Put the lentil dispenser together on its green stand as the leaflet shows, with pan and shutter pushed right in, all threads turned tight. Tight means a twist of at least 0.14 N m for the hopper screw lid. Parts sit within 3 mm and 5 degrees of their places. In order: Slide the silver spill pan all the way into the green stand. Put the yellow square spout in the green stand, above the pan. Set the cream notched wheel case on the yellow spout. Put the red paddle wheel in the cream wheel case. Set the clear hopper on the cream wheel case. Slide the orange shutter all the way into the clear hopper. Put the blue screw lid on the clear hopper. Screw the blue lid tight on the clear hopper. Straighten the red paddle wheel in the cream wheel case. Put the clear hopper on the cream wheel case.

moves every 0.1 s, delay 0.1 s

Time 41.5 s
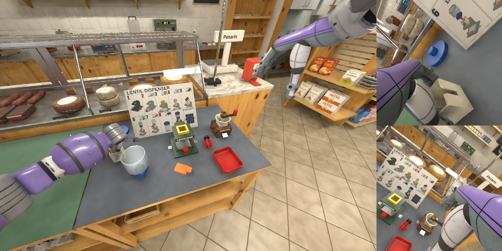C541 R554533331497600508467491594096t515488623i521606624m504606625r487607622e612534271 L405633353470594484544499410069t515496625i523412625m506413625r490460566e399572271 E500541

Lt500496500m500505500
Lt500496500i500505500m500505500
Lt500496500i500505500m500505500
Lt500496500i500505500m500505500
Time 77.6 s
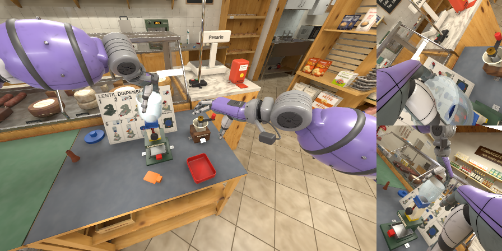C541 R515570332462588528429453553096t515488623i521606624m504606625r487607622e610560265 L461565362484598509478505403096t515512622i521393624m504401626r488404622e404514287 E500541

L498500501499500497500
L495501503497500495500
L492502504497500494500
L492502504497500494500e495501496
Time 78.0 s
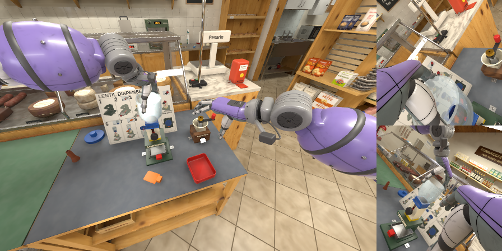C541 R515570332462588528429453553096t515488623i521606624m504606625r487607622e610560265 L460566362490599506478504402096t515512622i522394624m504401626r488404622e403515286 E500541

L492502504497500495500
L493502504498500496500
L494503503498500496500
L495501502
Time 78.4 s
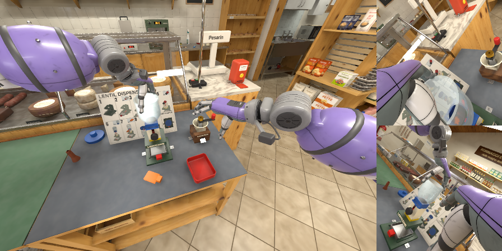C541 R515570332462588528429453553096t515488623i521606624m504606625r487607622e610560265 L457568364497600502478501402096t515512622i522394624m504401626r488404622e401516285 E500541

L498501501
L500500500500500500500
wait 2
L500501500t500489502i499510503m500507500
Lt500496501i500503501m500502500r499500500
Lt500501500i500499500m500499500r500499500
Lt500502500i500499500m500499500r500498500
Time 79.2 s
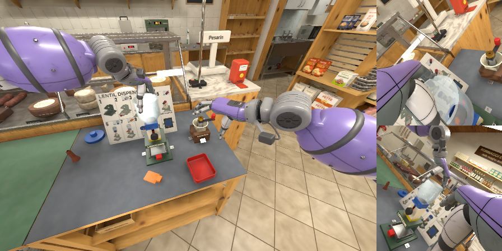C541 R515570332462588528429453553096t515488623i521606624m504606625r487607622e610560265 L457568364498600501478501402096t515512622i522393624m504401626r488404622e400517285 E500541

Lt499502500i500499499m500499500r500498500
Lt500501500i500499499m500498500r500497500
Lt500502499i500494496m500493499r500493500
Lt500504497i499493494m500490497r500487497
Lt500502498i499491493
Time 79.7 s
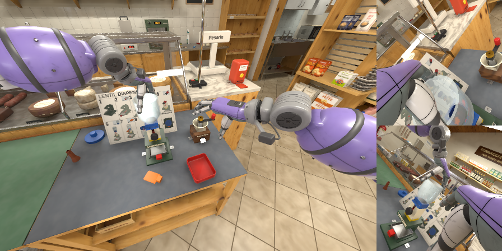C541 R515570332462588528429453553096t515488623i521606624m504606625r487607622e610560265 L457568364498600501478501402096t515520620i522391623m504397625r488400622e400517285 E500541

Lt500499499i499493494
Li500499499
Lt500498500i500504503r500499500
L500498500t500498501i500507505
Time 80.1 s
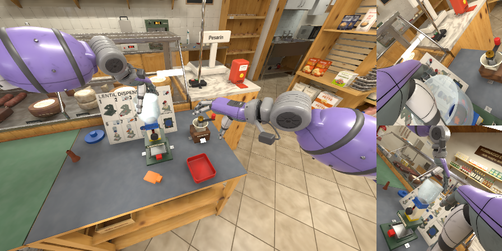C541 R515570332462588528429453553096t515488623i521606624m504606625r487607622e610560265 L457568364498600501478501402096t515520619i521382616m504389623r488389619e400517285 E500541

L500490500t500498502
L500480500
L500473500t500498501
L500472500
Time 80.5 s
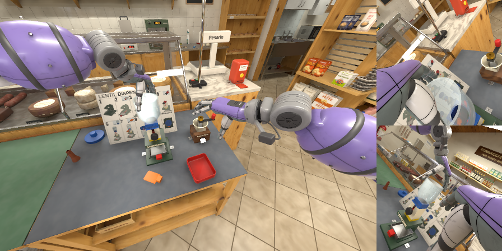C541 R515570332462588528429453553096t515488623i521606624m504606625r487607622e610560265 L457564364498600502478501402096t515519620i521388621m504389623r488388619e401516284 E500541

L500478500
L500484500
L500492500
hold
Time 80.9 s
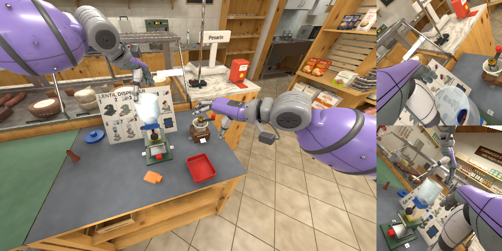C541 R515570332462588528429453553096t515488623i521606624m504606625r487607622e610560265 L457554364498600501478501402096t515517621i521389621m504389623r488388619e401513284 E500541

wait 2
Li499501501m500507501r500502500
Lt500498501i497503502m500533497r500523502
Lt501496502i496505502m501557478r501555489
Lt501495502i496505502m502557456r502567459
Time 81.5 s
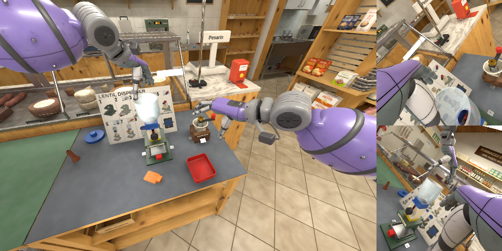C541 R515570332462588528429453553096t515488623i521606624m504606625r487607622e610560265 L457554364498600501478501402096t515517621i520389622m504399623r488394620e401512284 E500541

Lt500496502m501535460r502548450
Lt500498501
Li499501500
Lm501501494r501500494
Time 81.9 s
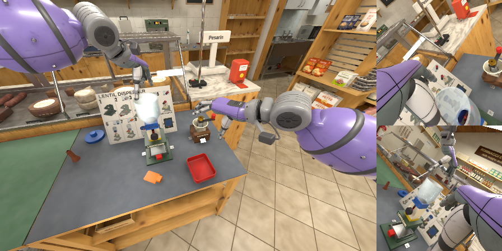C541 R515570332462588528429453553096t515488623i521606624m504606625r487607622e610560265 L457554364498600501478501402073t515513623i516394624m506456580r490460574e401512284 E500541

L500500498t500497501i500503501r500499495
L504501487501500505500t500492502i500507502r500499496e499491496
L509502474503501512500t500488501i500513501m500500499e500487495
L514502461504502519500t500488501i500515501e503484496
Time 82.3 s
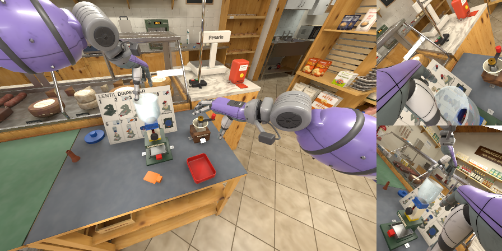C541 R515570332462588528429453553096t515488623i521606624m504606625r487607622e610560265 L457554362496600502478501402068t515510624i515397625m507457575r490460567e401511283 E500541

L515502453505503524500t500490500i500511500e507481498
L512507452506503525500t500490500i500511500e514482502
L510512455506503525500t500490500i500512500e518483506
L506529464505503521500t500490500i500511500e521494513
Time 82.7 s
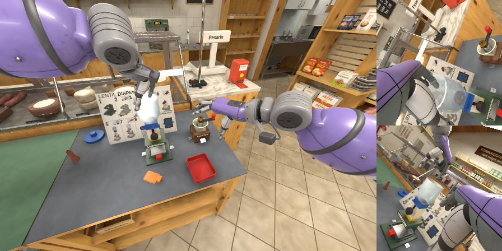C541 R515570332462588528429453553096t515488623i521606624m504606625r487607622e610560265 L461555344464593511474502403046t515496625i515413626m506457575r490460566e404503282 E500541

Re500500500 L504547473503502517500t500491500i500505500e523508520
L504556480502501512500t500500499i500502500e525517524
L504560484502501509500t500494499i500509499m500500498r500500498
L504560487502501508500t500499500i500501500m500500499r501500500
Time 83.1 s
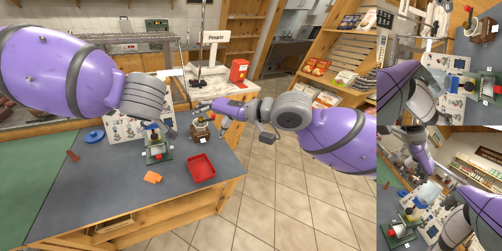C541 R515570332462588528429453553096t515488623i521606624m504606625r487607622e610560265 L463572331442580518471500404031t515485625i515423626m506457575r490460566e414505290 E500541

L504560488502501507500t500499500i500501500r500500501e527537523
L504560489502501506500t500498500i500496500m500500501r500500501e528539520
L503558490501501505500e527542515
L503560490501501505500e527545512
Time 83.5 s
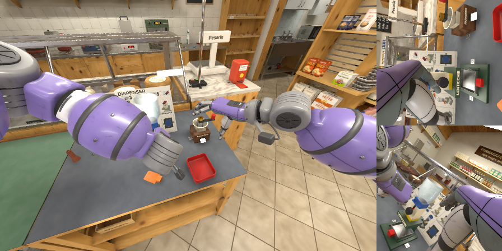C541 R515570332462588528429453553096t515488623i521606624m504606625r487607622e610560265 L464598326434572521470501405028t515484624i515425625m506457574r490460566e425521300 E500541

L503557491502501505500e527545508
L503552491502501504500e523542503
L503545492501501503500e514541498
L502533495500501502500e504535495
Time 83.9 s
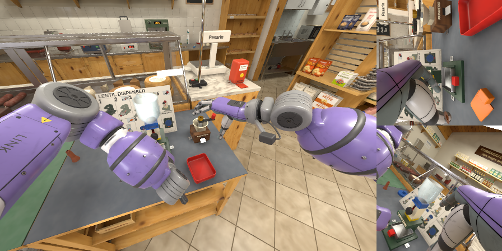C541 R515570331462588528429453553096t515488623i521606624m504606625r487607622e610560265 L465622322429567524469500405027t516482624i515424625m506457574r490460566e437540303 E500541

L501523497500501502500e501525495
L500511499e501511497
hold
hold
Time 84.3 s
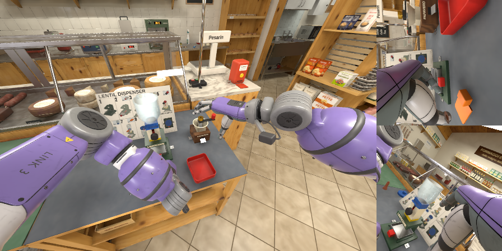C541 R515570332462588528429453553096t515488623i521606624m504606625r487607622e610560265 L466633321427564525468500405027t516482624i515424625m506457574r490460566e439551302 E500541

hold
L500509500e497511497
L500518499e496521494
L500523499e498523493
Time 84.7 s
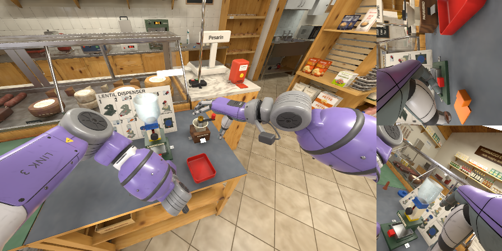C541 R515570332462588528429453553096t515488623i521606624m504606625r487607622e610560265 L466635321428564525468500405027t516482624i515424625m506457574r490460566e438553301 E500541

L500521500e498520492
L500519500e498518492
L499514500e497514494
L499507499
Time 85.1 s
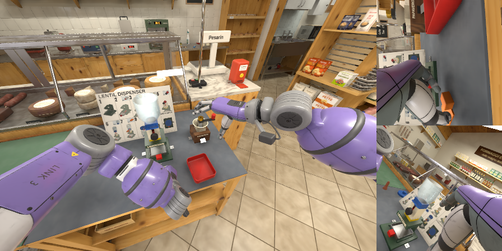C541 R515570332462588528429453553096t515488623i521606624m504606625r487607622e610560265 L466644321427564524468500405027t516482624i515424625m506457574r490460566e437562298 E500541

L500502499
hold
hold
Lt500498500i500502500
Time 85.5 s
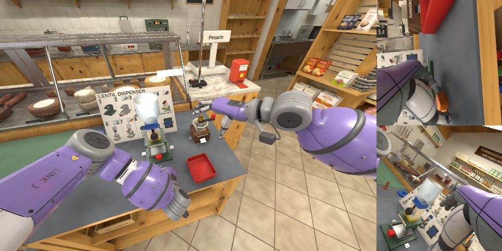C541 R515570332462588528429453553096t515488623i521606624m504606625r487607622e610560265 L466645320428564525468500405027t516482624i515424625m506457574r490460566e437564297 E500541

Lt500495500i500504500
hold
Lt499496500i499504500
Lt499497500i499504500
Lt500497500i500504500
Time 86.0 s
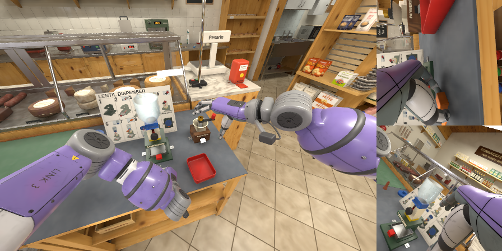C541 R515570332462588528429453553096t515488623i521606624m504606625r487607622e610560265 L466645320428565525468500405020t515477624i515428625m506457574r490460566e437564297 E500541

Lt500497500i500504500
Lt500496500i500504500
Lt500496500i500504500
Lt500496500i500505500
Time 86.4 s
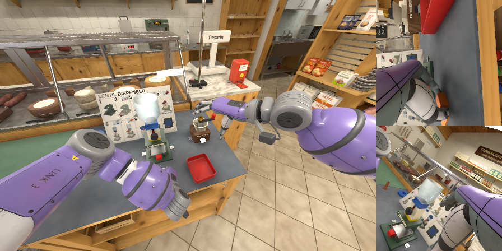C541 R515570332462588528429453553096t515488623i521606624m504606625r487607622e610560265 L466645320428565525468500405015t515474624i515432625m506457574r490460566e437564297 E500541

Lt500495499i501506499
Lt502483495i503517495m500500497r500500497
Lt503472490i505527489
Lt503471489i505529488m500500497r500500497
L500499500t503470488i504530487m500500497r500500497
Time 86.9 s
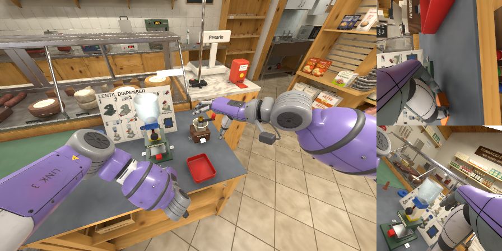C541 R515570332462588528429453553096t515488623i521606624m504606625r487607622e610560265 L466645320428564525468500405011t515472624i516434625m507456572r490460564e437564297 E500541

L500489500m500500497r500500497
L498478502500502500500m500500497
L490479508500510500500m500500497r500500497e474482500
L480485513500518500500e456483493
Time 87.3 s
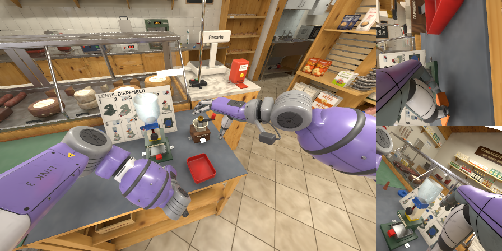C541 R515570332462588528429453553096t515488623i521606624m504606625r487607622e610560265 L465640320428565526466500406011t515471624i516435625m507456569r490460561e435561298 E500541

L472480513500523500500m500500497r500499497e441480484
L470471509501524501500e432475475
L472460503501523501500m500500497r500499498e430471464
L477453500501521501500e434471454
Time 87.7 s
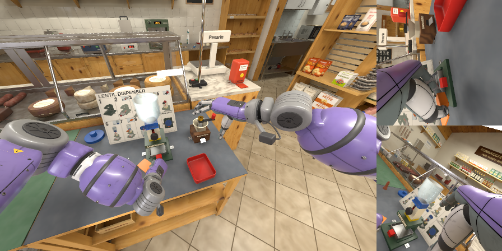C541 R515570332462588528429453553096t515488623i521606624m504606625r487607622e610560265 L456631326439564547439500421011t515471624i516435625m507456565r490459557e411552291 E500541

L485447500501521501500e441473448
L496447501500520500500m500499499r500498499e455478450
L512451504500520500500e473482466
L525455508500519499500e490479487
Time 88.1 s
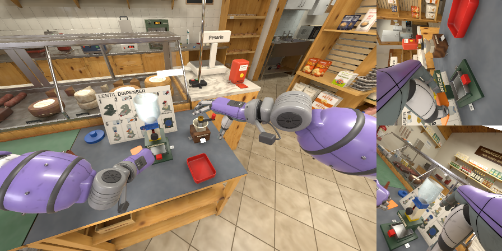C541 R515570332462588528429453553096t515488623i521606624m504606625r487607622e610560265 L450609327456563564418500443011t515471624i516435625m507456563r490458556e387540271 E500541

L529467509499515499500
L528474511499512499500
L519483511499509500500
L511489511499506500500
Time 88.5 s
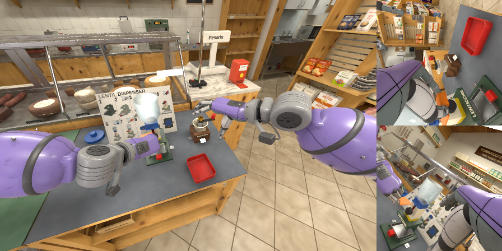C541 R515570332462588528429453553096t515488623i521606624m504606625r487607622e610560265 L462594331473564572407500464011t515471624i516435625m507455563r490457556e385533270 E500541

L505495506
hold
L500500500
hold
